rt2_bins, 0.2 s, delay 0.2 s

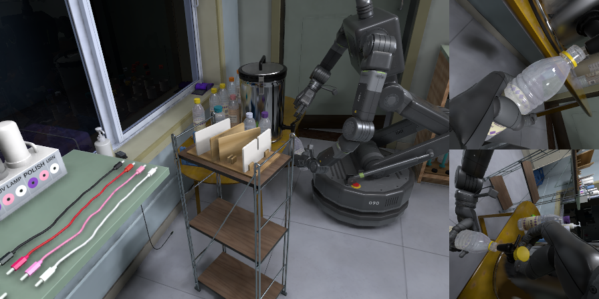R 375 26 580, 48 -16 -87, 31 95 0, 23, tips 15 27 124, 23 66 125, 6 66 125, -10 43 56, -22 42 50. L 348 18 353, -16 -98 -8, -94 13 33, 33, tips 18 -20 125, 24 -78 128, 4 -57 120, -14 -61 120, -28 -92 108. Base. Camera 537 1562 1278, 13 -85 -51, -99 -11 -6

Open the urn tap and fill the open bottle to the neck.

0 114 132 125 128 128 128 233 128 128 128 128 128 128 128 128 128 128 128 128 128 128 128 128 128 128 128 128 128 206 128 128 128 128 128 128 128 128 128 128 128 128 128 128 128 128 128 128
